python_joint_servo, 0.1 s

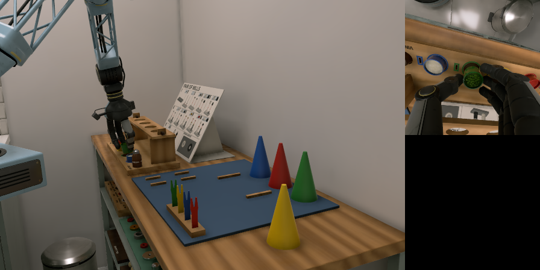R joints 8 39 35 111 -48 35 -11, 691 195 72, 18 -2 -98, 35 94 4, 39, tips 0 -31 176, 30 25 178, 0 32 178, -30 27 178. Torso joints 526. Base. Camera -261 -901 411, 78 59 -22, 60 -80 -4
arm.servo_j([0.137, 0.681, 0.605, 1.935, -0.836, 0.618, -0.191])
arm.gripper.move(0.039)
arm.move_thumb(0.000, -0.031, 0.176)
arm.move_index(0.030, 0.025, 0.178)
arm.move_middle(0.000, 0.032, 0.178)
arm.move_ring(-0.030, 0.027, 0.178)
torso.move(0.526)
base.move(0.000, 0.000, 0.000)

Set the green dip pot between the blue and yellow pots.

arm.servo_j([0.122, 0.686, 0.581, 1.947, -0.859, 0.590, -0.163])
arm.gripper.move(0.024)
arm.move_thumb(0.000, -0.027, 0.175)
arm.move_middle(0.000, 0.025, 0.177)
